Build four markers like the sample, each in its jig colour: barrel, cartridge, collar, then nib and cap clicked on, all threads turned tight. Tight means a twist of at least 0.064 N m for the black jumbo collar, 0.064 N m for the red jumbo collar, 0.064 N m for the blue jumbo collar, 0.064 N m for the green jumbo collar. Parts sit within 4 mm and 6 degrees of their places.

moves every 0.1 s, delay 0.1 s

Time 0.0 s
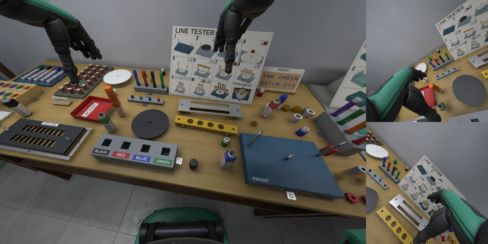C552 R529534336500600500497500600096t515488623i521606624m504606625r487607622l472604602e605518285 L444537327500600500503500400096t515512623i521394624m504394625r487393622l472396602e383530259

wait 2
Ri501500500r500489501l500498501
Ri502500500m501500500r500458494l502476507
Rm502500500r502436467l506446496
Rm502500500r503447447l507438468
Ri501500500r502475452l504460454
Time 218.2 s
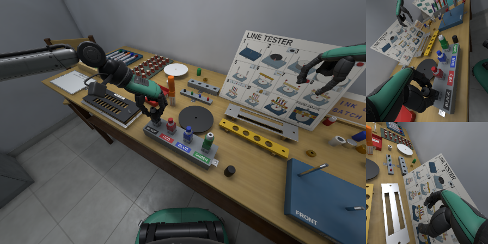C551 R606556338500600500477500597047t515516625i524577625m506578625r491541566l479539560e632529236 L478579327499600500402499479019t517472624i524438626m506437625r490457556l478458551e390526270

L500499500500549499500
L500499500500548499500t494490497i498509497e531504528
L500499501500540500500
L500499501500530501500t492490497i500504499m501506498
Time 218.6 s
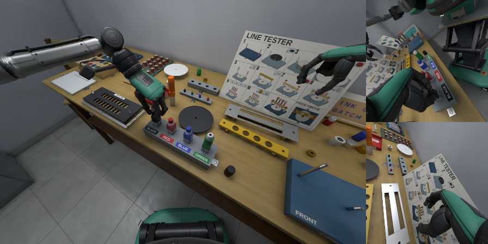C551 R606556338500600500477500597047t515516625i524577625m506578625r491541566l479539560e632529236 L478579327501600500416501555016t520470624i523442624m506437625r490457556l478458551e401530282

L500500501500517500500
Lt491491497i500501500
hold
hold
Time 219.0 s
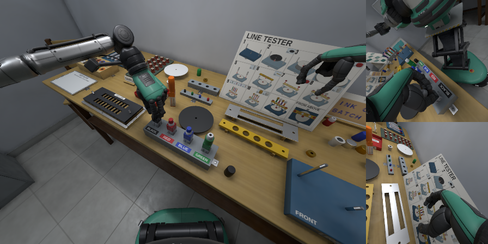C551 R606556338500600500477500597047t515516625i524577625m506578625r491541566l479539560e632529236 L478579326501600499430502571014t520469623i523443624m507437625r490457556l478458551e407531286

R506503493500499500500 Lt495496499m500503499
R513507485500498500500 Lt501500500m500501500
R520511476500497500500 Lt500501500i500499500m500499500
R526514469500496500500 L501498502t500502500i500498500m500499500
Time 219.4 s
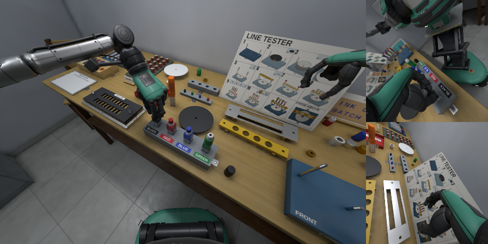C551 R609558334500600500475500597047t515516625i524577625m506578625r491541566l479539560e632529232 L478579326501600499430502571015t521470624i523443624m507436626r490457556l478458551e407531286

R531516463500496501500e496501460 L501490502t498503500i500497500m500498500
R532517460500495501500 L500481501501499501500t498503500i500497500m500497500
R533517460500495500500 L498472500501498501500t497510500i500487500m500491499r500502504l501502502e498486498
R533517460499495500500 L494469500501496501500t496513501i500482501m500488500r500501503l500501503e495483495
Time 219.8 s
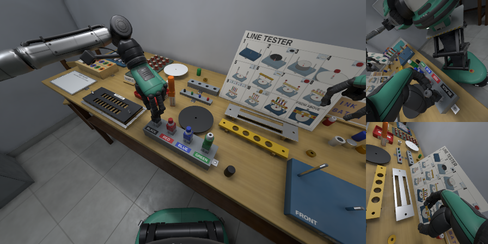C551 R622565318500600501468499595047t515516625i524577625m506578625r491541566l479539560e630529214 L478574327500600499429501571022t520473624i523439624m507433626r490457556l478458551e407529286

R533517460499495500500 L487477500500490500500t496510501i501485501r500502507l501502506e487490490
R533518460499495500500 L479489501500484500500t497504500l500500504
R532518460499495500500 L475495501500481500500r500500504l500501502
R532517460500495500500 L475496501500481500500t499500500r500500502l500500502
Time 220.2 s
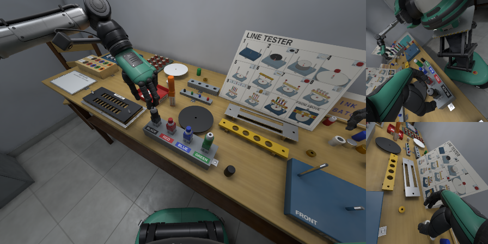C551 R637573300500600500461500592047t515516625i524577625m506578625r491541566l479539560e626530201 L471565327500600500418500557046t516484624i524423625m507422626r490459563l478460557e402525282

R533519460500495500500 L475497500500481500500r500500502
R532520461500495500500 L475496500500481500500
R529521464499495499500 L475496500500481500500r500500502l500500501
R525521469499496499500 L475497501500481500500r500501501
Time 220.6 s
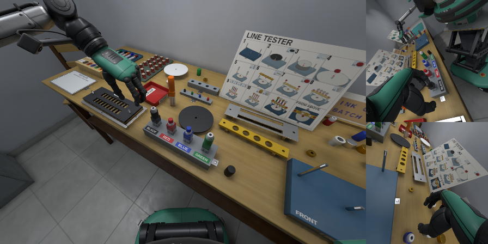C551 R649580285499600501455499589047t515516625i524577625m506578625r491541566l479539560e622532193 L462564327500600500406500535047t515484624i524423625m507422626r490459565l478460558e392525272

R518517479499497500500 L475497501500482500500e483498475
R510513489 L475497501500482500500l501500501
R504508495 L475497500500481500500
R502504497 L474497500500481500500l501501501
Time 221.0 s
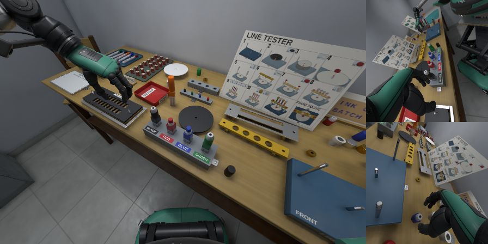C551 R658589275499600500451500587047t515516625i524577625m506578625r491541566l479539560e621534191 L450562328500600500400500504047t515484624i524423625m507422626r490460566l478460559e385525261

L474496501500481500500
L475497500500482500500
L475497500500482500500
L475497501500481500500
